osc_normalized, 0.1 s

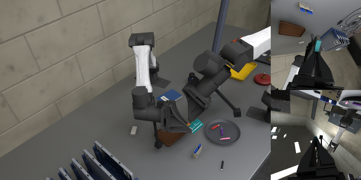R 394 91 139, -30 95 3, -88 -26 -40, 9. L 375 93 180, 49 -50 -71, 87 26 42, 6. Camera 909 357 792, -57 -54 -62, -59 79 -14

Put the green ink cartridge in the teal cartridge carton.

[0.000, 0.000, 0.000, 0.000, 0.000, 0.000, 0.81, 0.008, -0.003, -0.016, 0.000, 0.000, 0.000, 0.91]
